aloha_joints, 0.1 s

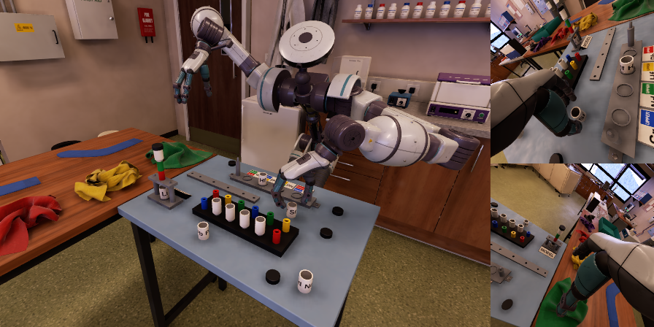R joints 20 134 36 119 102 -57 58, 658 -218 1151, 0 0 -100, 100 0 0, 119, tips 21 -14 152, 30 130 154, 6 130 155. L joints 109 64 -63 108 88 -66 -3, 745 267 912, 0 0 -100, -71 70 0, 51, tips 21 -22 153, 34 -94 154, 9 -93 155. Torso joints 286. Camera 1387 544 1374, -73 -52 -45, -59 81 1
[1.900, 1.109, -1.107, 1.879, 1.536, -1.151, -0.051, 0.43, 0.021, -0.022, 0.153, 0.034, -0.094, 0.154, 0.009, -0.093, 0.155, 0.352, 2.343, 0.637, 2.086, 1.786, -1.000, 1.013, 1.00, 0.021, -0.014, 0.152, 0.030, 0.130, 0.154, 0.006, 0.130, 0.155, 0.286]

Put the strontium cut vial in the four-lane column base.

[1.874, 1.108, -1.113, 1.880, 1.517, -1.133, -0.052, 0.35, 0.021, -0.027, 0.153, 0.034, -0.089, 0.154, 0.009, -0.089, 0.155, 0.353, 2.343, 0.637, 2.086, 1.786, -1.000, 1.013, 1.00, 0.021, -0.014, 0.152, 0.030, 0.130, 0.154, 0.006, 0.130, 0.155, 0.286]
